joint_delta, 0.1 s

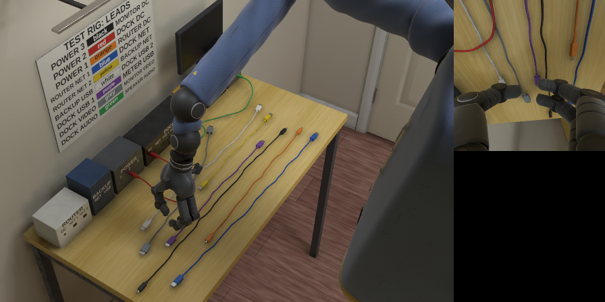R joints 84 26 -123 99 -40 -8 -7, 707 -21 65, 6 26 -96, -97 24 0, 26, tips 0 -25 159, 15 23 160, -15 23 160. Torso joints 922. Base. Camera -13 810 1370, 39 -61 -69, -84 -55 0

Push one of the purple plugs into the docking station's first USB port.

R501471491487481516451501t500500500i500500500m500500500 B500500500
